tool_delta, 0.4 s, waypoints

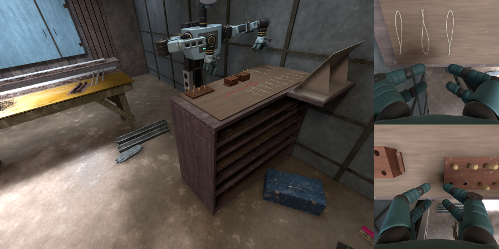R 133 408 1197, 1 100 0, -83 1 -56, 21, tips 19 -19 131, 19 19 131, -19 19 131, -19 -19 131. L 577 379 1521, 0 100 0, -84 0 -55, 34, tips 19 25 109, 19 -25 110, -19 -25 110, -19 25 110. Base. Camera 1403, -5 57 82, 100 8 0

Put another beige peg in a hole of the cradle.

R473641521499499500499t500500500i500500500m500499500r500500500 L500500500500500500501t500500500i500500500m500500500r500500500 B500500500
